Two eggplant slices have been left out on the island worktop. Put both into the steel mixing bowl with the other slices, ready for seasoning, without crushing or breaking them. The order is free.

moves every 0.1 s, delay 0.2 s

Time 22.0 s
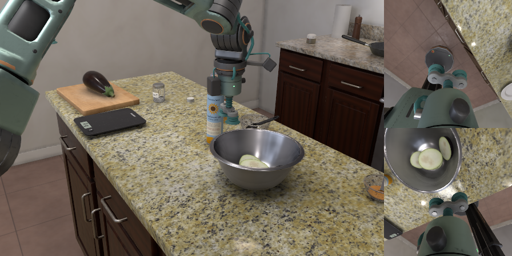C523 R520581452500600500528500404040e457492424 L412544477500600500594500465040e342480448

hold
hold
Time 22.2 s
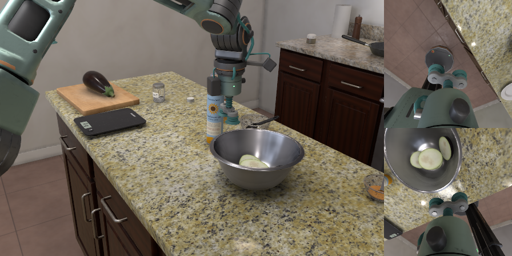C523 R520581453500600500528500404040e457492424 L412544477500600500594500465040e342480448

hold
hold
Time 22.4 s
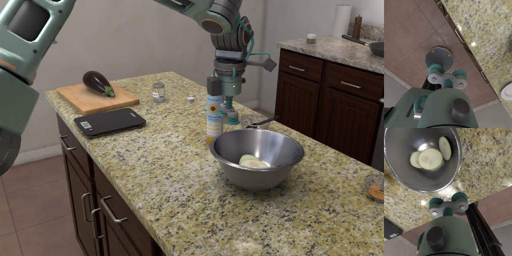C523 R520581452500600500528500404040e457492424 L412544477500600500594500465040e342480448

hold
hold
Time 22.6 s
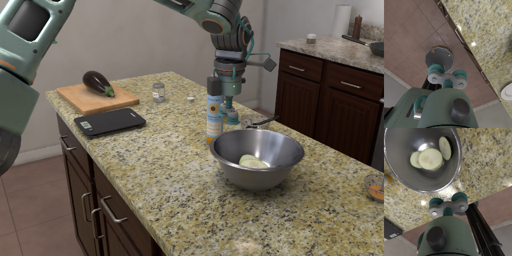C523 R520581453500600500528500404040e457492424 L412544477500600500594500465040e342480448

done
